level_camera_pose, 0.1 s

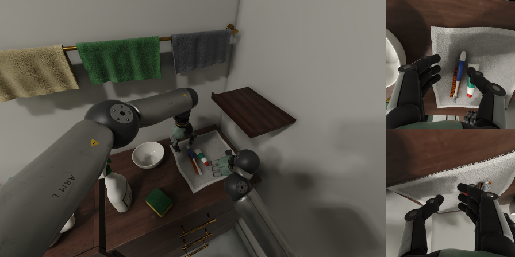R 126 601 406, -16 85 49, -97 -5 -24, 29, tips 0 -23 145, 23 22 147, 0 23 147, -23 22 147. L -50 585 528, -2 100 7, 92 -1 40, 52, tips 0 42 145, 23 -28 147, 0 -28 147, -23 -28 146. Base. Head -8 42. Camera 657, 0 67 74, 100 0 0
R532650351484585549403495476029t500500500i500500500m500500500r500500500 L487646382498600507592499540052t500500500i500500500m500500500r500500500 B500500500 E500500

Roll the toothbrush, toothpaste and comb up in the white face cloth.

R527650351483587547404497472029 L486647382498600506592500540038t500489500i500505500m500505500r500505500
